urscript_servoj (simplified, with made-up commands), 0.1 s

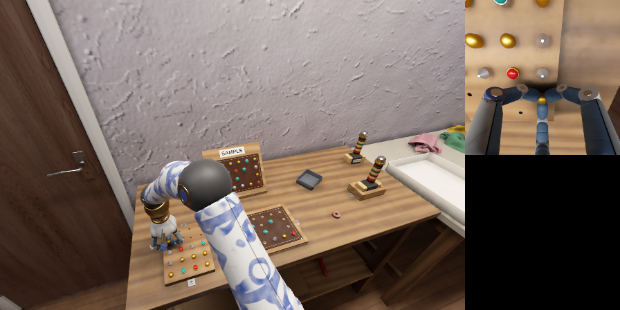R joints -18 42 9 93 -9 46 -28, 520 207 19, 0 -1 -100, 52 86 -1, 11, tips 0 -13 131, 11 6 131, -12 7 131. Torso joints 537. Base. Camera 24 123 729, 78 -26 -57, -32 -95 0
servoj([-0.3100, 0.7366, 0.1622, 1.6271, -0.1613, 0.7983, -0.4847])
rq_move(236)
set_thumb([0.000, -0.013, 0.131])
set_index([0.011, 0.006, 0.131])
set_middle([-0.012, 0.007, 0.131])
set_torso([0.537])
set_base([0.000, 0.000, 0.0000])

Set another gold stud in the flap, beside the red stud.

servoj([-0.3031, 0.7024, 0.1683, 1.6266, -0.1556, 0.8325, -0.4911])
rq_move(255)
set_thumb([0.000, -0.005, 0.126])
set_index([0.000, 0.000, 0.123])
set_middle([-0.001, 0.001, 0.123])
set_base([0.000, 0.000, 0.0004])
